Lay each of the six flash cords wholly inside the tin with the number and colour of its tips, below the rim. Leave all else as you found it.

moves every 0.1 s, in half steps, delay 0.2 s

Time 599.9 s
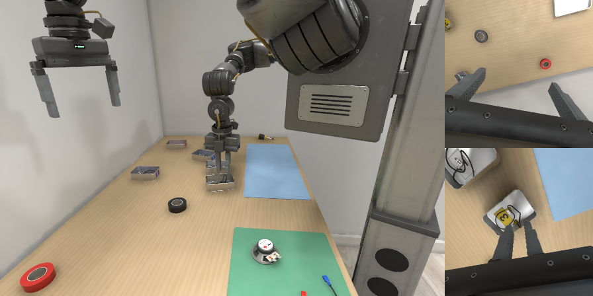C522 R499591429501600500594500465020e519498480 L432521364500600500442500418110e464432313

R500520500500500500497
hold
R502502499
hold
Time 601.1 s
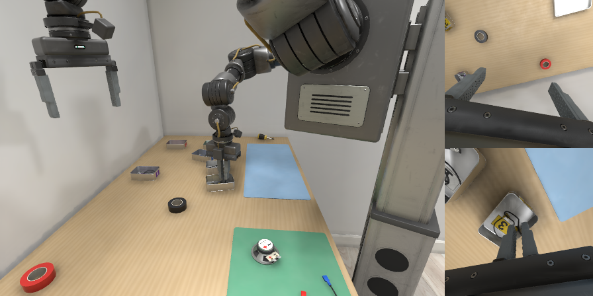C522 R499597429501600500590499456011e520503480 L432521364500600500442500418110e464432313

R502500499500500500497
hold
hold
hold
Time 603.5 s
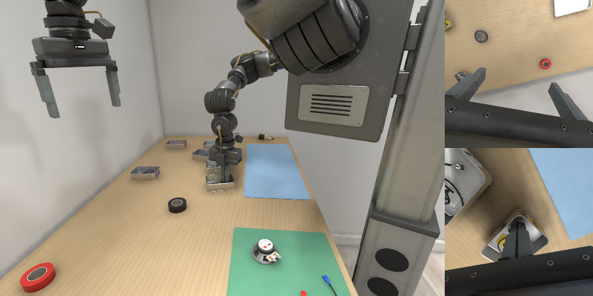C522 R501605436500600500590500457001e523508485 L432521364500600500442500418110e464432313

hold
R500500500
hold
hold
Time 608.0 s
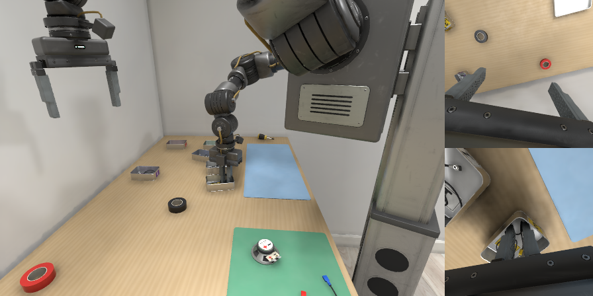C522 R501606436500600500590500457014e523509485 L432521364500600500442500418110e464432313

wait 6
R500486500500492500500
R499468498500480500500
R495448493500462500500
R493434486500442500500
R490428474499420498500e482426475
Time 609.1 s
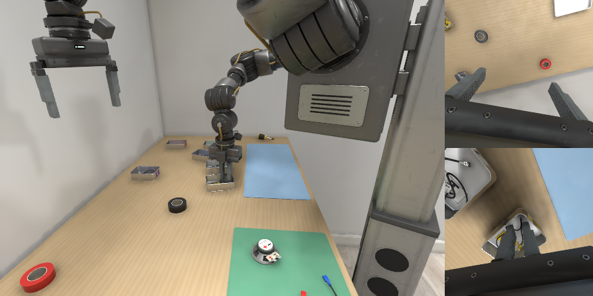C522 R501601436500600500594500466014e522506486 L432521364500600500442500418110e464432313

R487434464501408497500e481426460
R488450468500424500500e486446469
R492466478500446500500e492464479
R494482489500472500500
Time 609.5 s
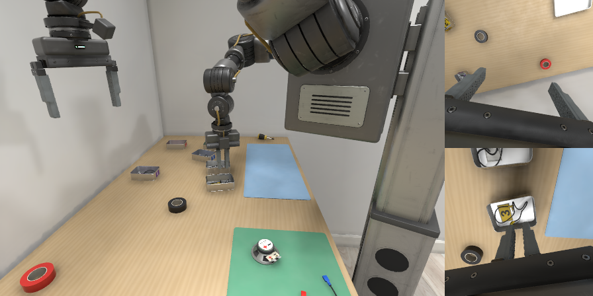C522 R498587430500600500597500525014e519492481 L432522363500600500442500418110e464433313

R499498498500490500500
hold
hold
R502494499500486500540
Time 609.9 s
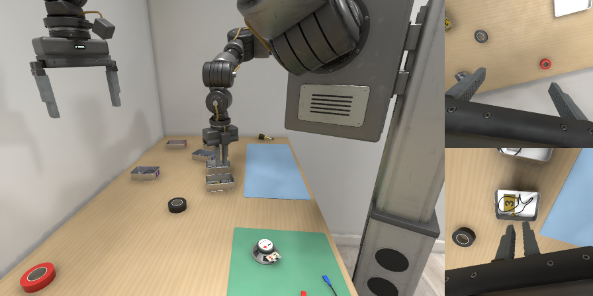C522 R497584428500600500591500543014e518487478 L432521364500600500442500418110e464432313

R504486500500466500540
R507474502500436500540
R508464504500410500540
R510460505500398500540
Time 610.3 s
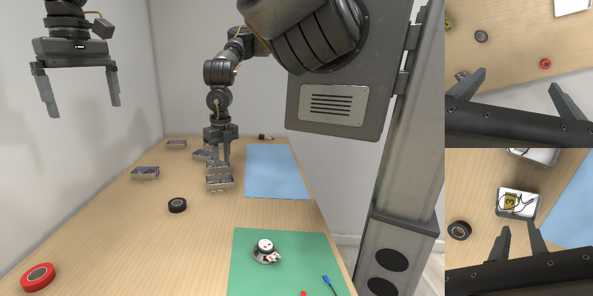C522 R498582428500600500585500553030e518485478 L432521363500600500442500418110e464432313

R510458505500392500531e508440499
R510460505500394500500e510440498
R510462503500400500500e510446498
R507472502500426500500e509462501
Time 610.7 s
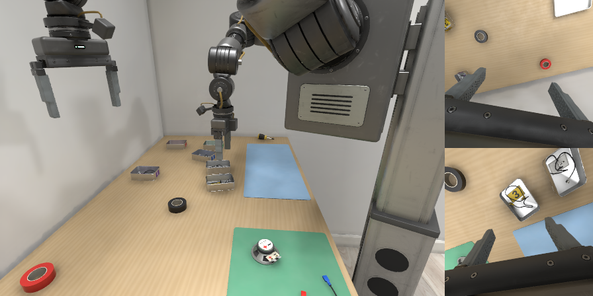C522 R500573429500600500518500598090e519474478 L432521364500600500442500418110e464432313

R505482502499452498500e506476500
R503492501499476498500
hold
hold
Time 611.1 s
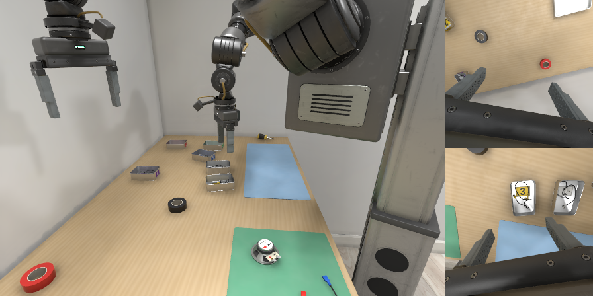C522 R501568429500600500469500595090e521465477 L432521363500600500442500418110e464432313

hold
hold
hold
hold
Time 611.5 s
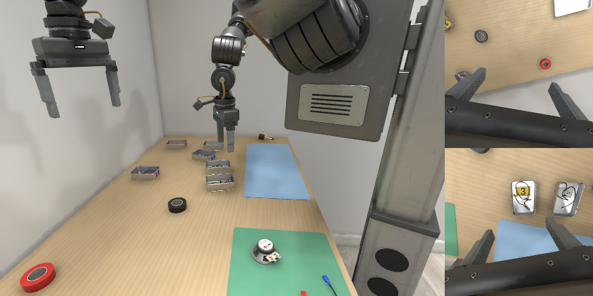C522 R501568429500600500468500595090e521465477 L432521363500600500442500418110e464432313

hold
hold
hold
hold
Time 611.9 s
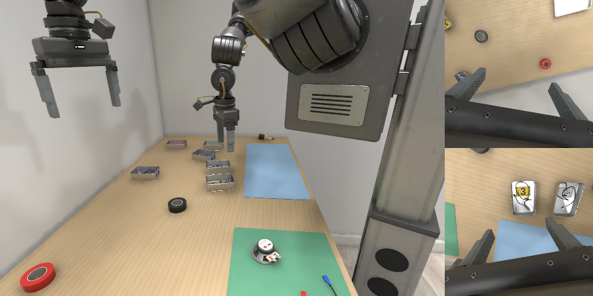C522 R501568429500600500468500595090e521465477 L432521364500600500442500418110e464432313

done
